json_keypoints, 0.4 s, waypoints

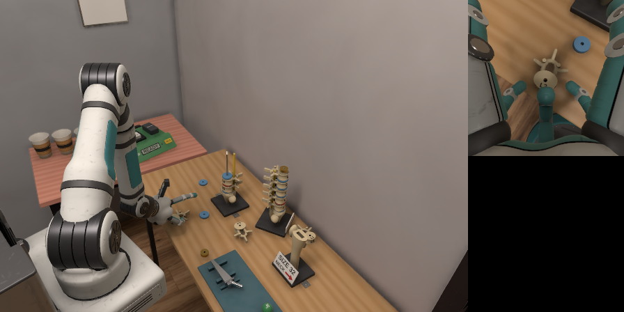R 449 280 60, 66 21 -72, -38 -73 -56, 102, tips 0 -113 134, 103 -33 136, 25 35 147, 12 -17 93, -41 -13 147. Base. Camera -75 -541 963, 60 57 -56, 70 -72 1
{"arm": {"points": [369.6, 254.7, 146.2, 472.5, 324.1, 94.4, 426.2, 235.0, 25.8], "thumb": [0.0, -112.9, 134.0], "index": [103.1, -33.1, 135.7], "middle": [25.2, 34.9, 146.7], "ring": [12.1, -16.6, 93.5], "little": [-40.6, -13.3, 147.0]}, "base": [0.0, 0.0, 0.000]}

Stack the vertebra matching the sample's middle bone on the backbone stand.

{"arm": {"points": [376.0, 257.9, 115.1, 478.8, 327.1, 63.1, 432.6, 238.2, -5.2], "index": [102.4, -33.4, 136.3], "middle": [24.7, 34.7, 146.6], "ring": [12.1, -16.6, 93.2], "little": [-40.6, -13.7, 147.1]}, "base": [0.0, 0.1, 0.000]}
